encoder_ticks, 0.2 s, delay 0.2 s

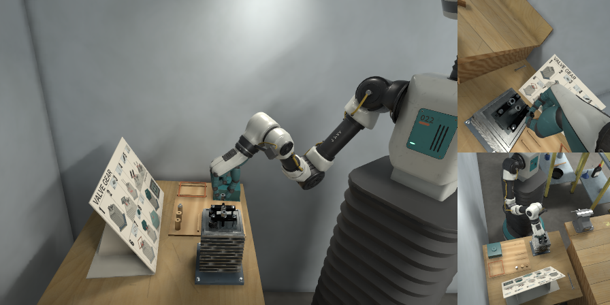R joints 12 21 124 8 -99 24, 449 -330 235, 1 -1 -100, 95 -30 1, 2, tips 17 35 124, 17 58 125, 7 45 63, -11 43 56, -22 42 51. Torso joints 401. Base. Camera 871 209 698, -56 -71 -43, -80 59 8
2190,2286,3455,2143,917,2317,2,17,35,124,17,58,125,7,45,63,-11,43,56,-22,42,51,401,0,0,2048

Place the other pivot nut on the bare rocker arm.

2205,2246,3452,2107,898,2293,0,18,50,119,18,44,120,7,45,63,-11,43,55,-21,41,51,401,0,0,2048
